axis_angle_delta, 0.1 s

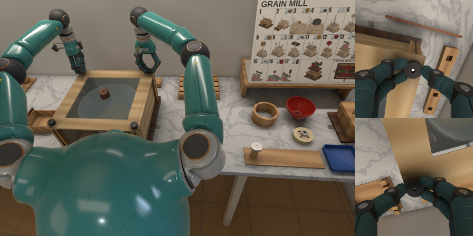R 573 -52 1066, -2 0 -100, 32 95 -1, 18, tips 0 -18 146, 12 16 146, -12 17 146. L 610 267 1067, 0 0 -100, 100 5 0, 18, tips 0 18 145, 12 -17 146, -12 -17 146. Base. Camera -261 -201 1667, 66 4 -75, -2 -100 -6

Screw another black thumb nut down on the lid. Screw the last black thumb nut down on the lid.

right position: 0.0 0.0 0.1; rotation: 0.00 0.00 -1.00 28.5; gripper: 0.3; thumb: 0.0 1.4 -0.6; index: 0.0 -1.0 -0.4; middle: 0.0 -1.0 -0.4
left position: 0.0 -0.1 0.0; rotation: 0.00 0.00 -1.00 28.5; gripper: 0.3; thumb: 0.0 -1.4 -0.5; index: 0.0 1.0 -0.3; middle: 0.0 0.9 -0.3
base: 0.0 0.0 0.0
